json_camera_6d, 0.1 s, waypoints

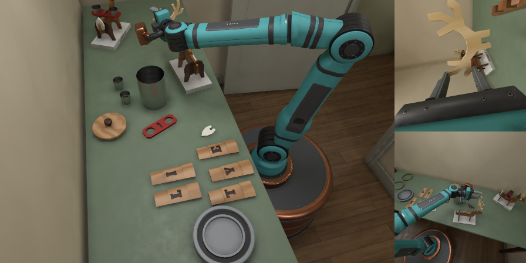R -169 -460 1169, -46 -58 67, 16 69 71, 52. Camera 894, 0 -62 -78
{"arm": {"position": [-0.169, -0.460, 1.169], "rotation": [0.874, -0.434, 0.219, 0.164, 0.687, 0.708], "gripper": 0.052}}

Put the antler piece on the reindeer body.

{"arm": {"position": [-0.134, -0.477, 1.163], "rotation": [0.916, -0.333, 0.224, 0.039, 0.629, 0.776], "gripper": 0.042}}
